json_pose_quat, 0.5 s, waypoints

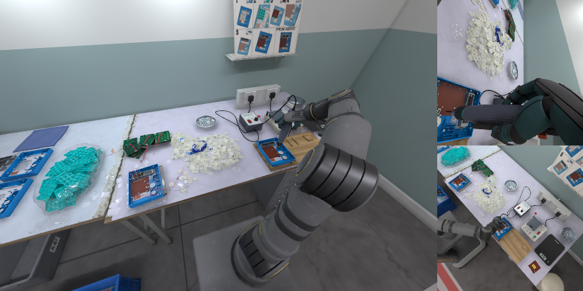R 410 -292 186, 36 -27 -89, 64 77 2, 32, tips 13 14 105, 20 59 105, 5 59 105. Base. Head -17 45. Camera 17 134 573, 68 -21 -71, -29 -96 0
{"arm": {"position": [0.410, -0.292, 0.186], "rotation": [0.221, 0.333, 0.914, -0.070], "gripper": 0.032, "thumb": [0.013, 0.014, 0.105], "index": [0.020, 0.059, 0.105], "middle": [0.005, 0.059, 0.105]}, "base": [0.000, 0.000, 0.000], "head": [-0.298, 0.787]}

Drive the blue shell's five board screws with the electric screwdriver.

{"arm": {"position": [0.404, -0.299, 0.185], "gripper": 0.018, "thumb": [0.013, 0.025, 0.103], "index": [0.019, 0.054, 0.104], "middle": [0.006, 0.055, 0.104]}}
